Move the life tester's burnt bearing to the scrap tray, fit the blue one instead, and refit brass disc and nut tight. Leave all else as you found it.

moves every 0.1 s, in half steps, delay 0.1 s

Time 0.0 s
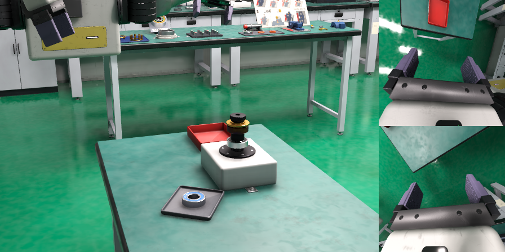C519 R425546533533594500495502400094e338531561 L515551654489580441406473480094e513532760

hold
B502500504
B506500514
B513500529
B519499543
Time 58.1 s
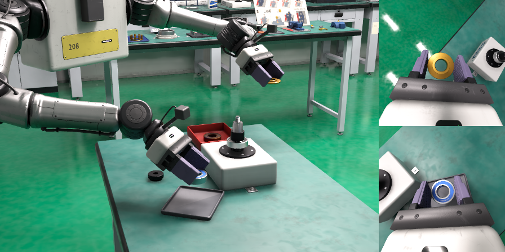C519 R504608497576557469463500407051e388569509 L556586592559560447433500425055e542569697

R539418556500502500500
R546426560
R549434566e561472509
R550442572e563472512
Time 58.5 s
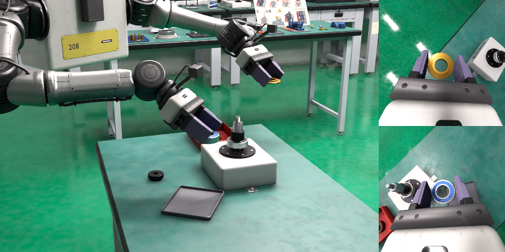C519 R512591509576557469462500408051e399564509 L556586593559560447433500425055e542569697

R553454575e569482519
R555466577500502500500e572492527
R550490570e564502528
R539510556e548510525
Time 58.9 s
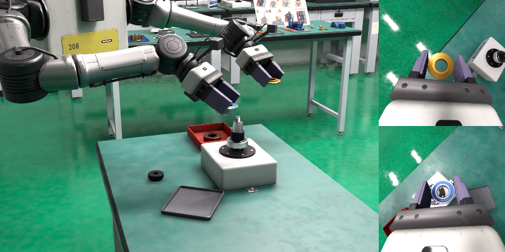C519 R524582526575557468461500408051e413561515 L556586592559560447433500425055e542569697

R522526532e528518519
R509530515e512518512
R503522504e501512504
hold
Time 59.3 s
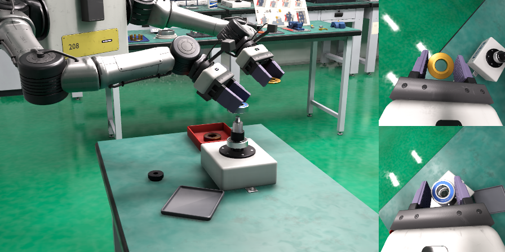C519 R528587532575557468461500408051e417565518 L556586592559560447433500425055e542569697

hold
R500498500
R500502500
R500516500
R500528502
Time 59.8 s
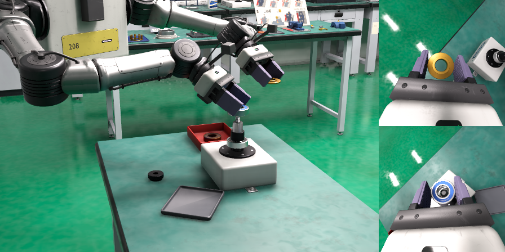C519 R528588532575557468461500408051e417566518 L556586592559560447433500425055e542569697

R500530502
R500524502
R500520500
R500520500
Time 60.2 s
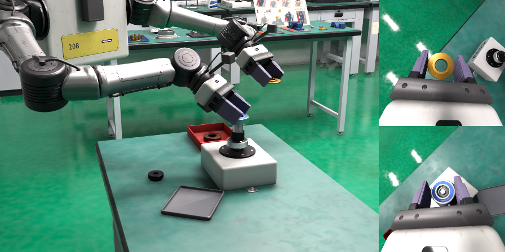C519 R528594533575557468461500408051e417569519 L556586593559560447433500425055e542569697

R500526500
R500528500
R500534500
R500538500
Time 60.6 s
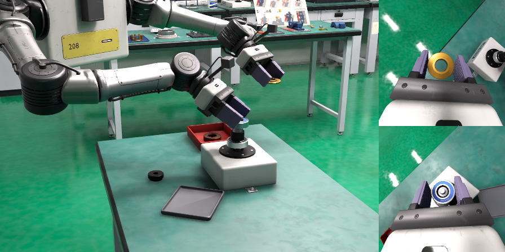C519 R528596533576556468461500408051e416571519 L556586592559560447433500425055e542569697

R500540500
R500538500
R500532500
hold
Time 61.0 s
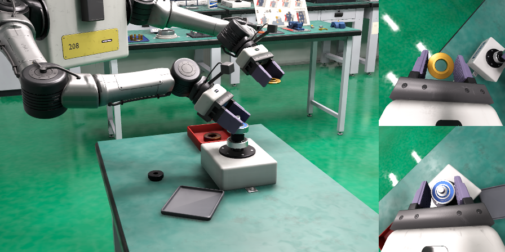C519 R528599533576556468461500408051e416573520 L556586592559560447433500425055e542569697

R500524500
R500518500e504498501
R500512500e504494499
R500508500e502496500
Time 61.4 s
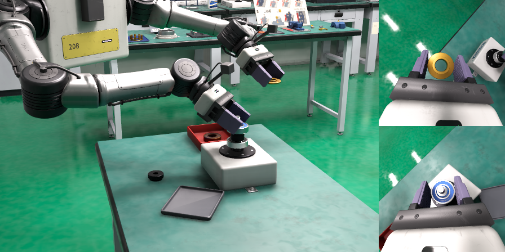C519 R528599533576556468461500408051e416572519 L556587592559560447433500425055e542569697

Re504498501
hold
hold
R500500500500500500500
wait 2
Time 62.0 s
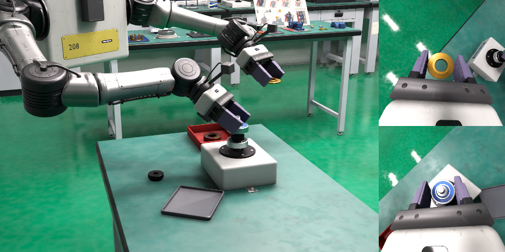C519 R528599533576556468461500408051e416571519 L556586592559560447433500425055e542569697

hold
R500500500500500500513
hold
hold
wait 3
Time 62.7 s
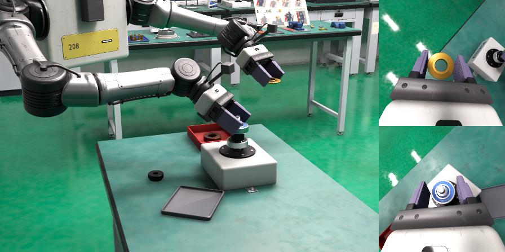C519 R528599533576556468461500408064e416571519 L556586592559560447433500425055e542569697

R494494503
R483478507500500502500
R470462512501500504500
R458452514502498510500
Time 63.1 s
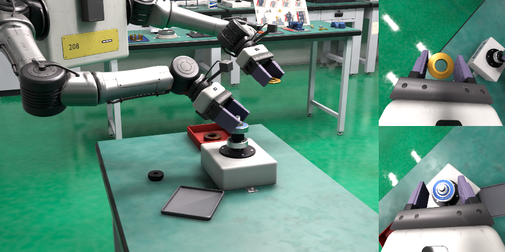C519 R526596534575557468461500408064e414569517 L556586593559560447433500426055e542569697

R447456512503496518500 L496498491
R438476506503494528500 L486490468500504500500
R430498497504492534500 L472484440500510500500
R429516491504492534500 L460482418500516500500
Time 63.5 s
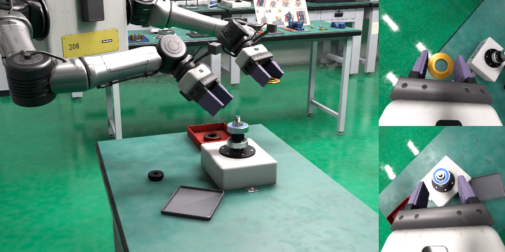C519 R514588536567569472464496407064e408561512 L554585588558560445432500427055e542570690

R431528489506490533500e462478481 L453486405500518500500
R433536488507490535500 L451488402498518498500
R436540486508490533500 L452492399498518498500e490502406
R439544487508490533500 L452496399498518498500e487498409
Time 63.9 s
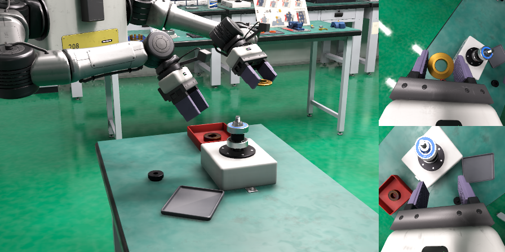C519 R499595533549585479473492404064e401558509 L544582567551560438423500437055e541572670

R440546487508490533500 L451500402498518498500e481502414
R445548488508488533500 L451504402498518498500e476506415
R447552488510488533500 L453512405498518498500e472504420
R451556489510490531500 L456520411498516498500
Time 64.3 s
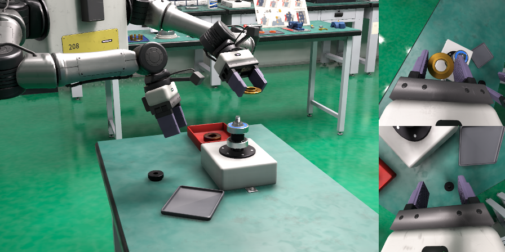C519 R486605531528595488483493402064e396559508 L534583545543559431415500448055e536572652

R457556490510490531500 L463526426498514498500
R464556493510488529500 L477530454498510500500
R475550497508490523500 L490526480498506500500
R486538501507494517500 L499514496
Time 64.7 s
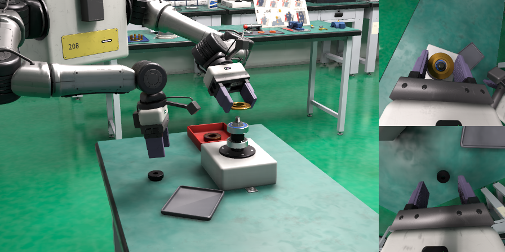C519 R477617528507600497493497400064e396562508 L527588531536557427410500456055e532575643

R496524501504496511500 L500504500
R500510500
hold
hold
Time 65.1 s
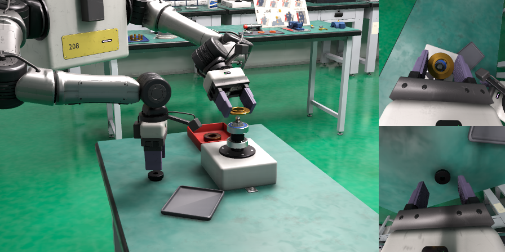C519 R476622529500600500495500400064e397563509 L527589531536557426410500456055e532575643

hold
R500516498500500500490 L500516500
R498530498 L500530500
R496536499 L498530502
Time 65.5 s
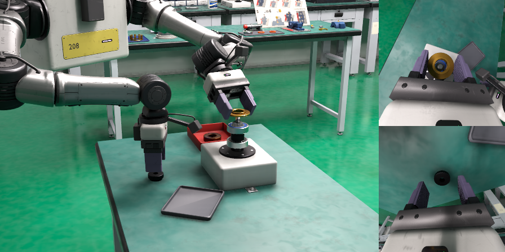C519 R476625528500600500495500400064e397565509 L527593531536557426410500456055e531577643

R498532500 L498520502
R502526500 L500518500
R502520500 L502516500
R500512500 L500510500
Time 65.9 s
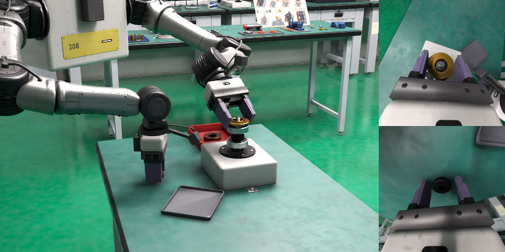C519 R475631528500600500495500400054e397568510 L527597531536557426410500456055e530579644

hold
R500500500
hold
R498500500500500500476 L500502500500502500517
hold
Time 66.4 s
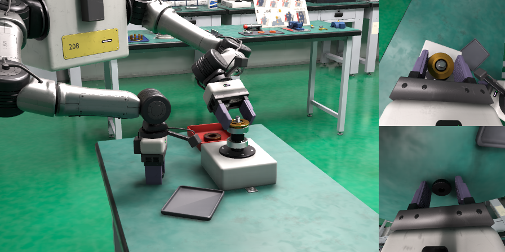C519 R475631528500600500495500400054e397568510 L527597531536557426410500457055e530579644

R500500500 L500502500500500500500
hold
hold
hold
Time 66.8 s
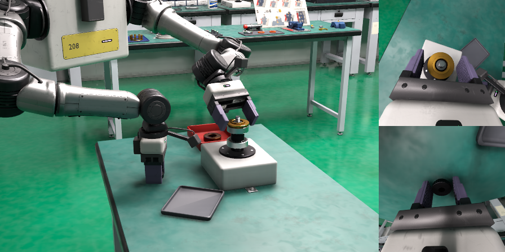C519 R475631528500600500495500400038e397568510 L527597531536557426410500457072e530579644

L500500500
hold
L498496502
R500500500500500500490 L494478513
R500496500 L489458529
